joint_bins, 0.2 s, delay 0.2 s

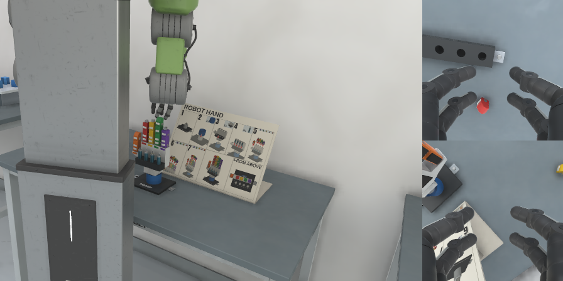R joints -8 -19 82 48 129 152 102, 467 -88 982, -10 18 -98, 89 47 -1, 42, tips 19 -29 146, 18 29 147, -18 29 146, -18 -29 146. L joints 11 -8 59 48 42 -121 -75, 515 287 868, 0 -1 -100, 26 97 -1, 38, tips 18 27 146, 18 -27 146, -18 -28 147, -18 27 147. Torso joints 773. Base. Camera -993 -393 1442, 93 6 -35, 9 -99 9

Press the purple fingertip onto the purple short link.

127 132 126 126 128 127 129 84 128 128 128 128 128 128 128 128 128 128 128 128 129 131 126 126 128 129 127 78 128 128 128 128 128 128 128 128 128 128 128 128 128 128 128 128
